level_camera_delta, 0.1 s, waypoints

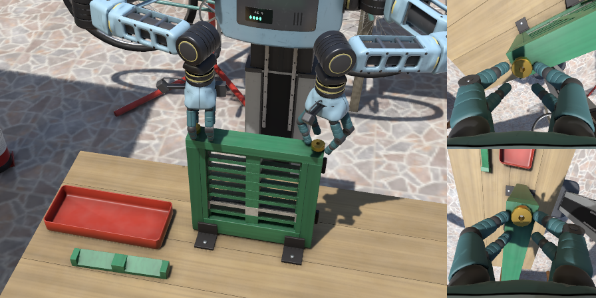R -59 885 987, 0 100 1, 5 -1 100, 32, tips 19 -24 131, 19 24 131, -19 24 131, -19 -24 131. L 200 885 945, 0 100 0, -79 0 61, 33, tips 19 25 131, 19 -25 131, -19 -24 131, -19 24 131. Base. Camera 1987, -1 69 72, 100 2 0

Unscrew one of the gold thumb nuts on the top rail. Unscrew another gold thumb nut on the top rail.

R495500489499582500501t500500500i500500500m500499500r500501499 L507500489500582500501t500500500i500500500m500500500r500500500 B500501500
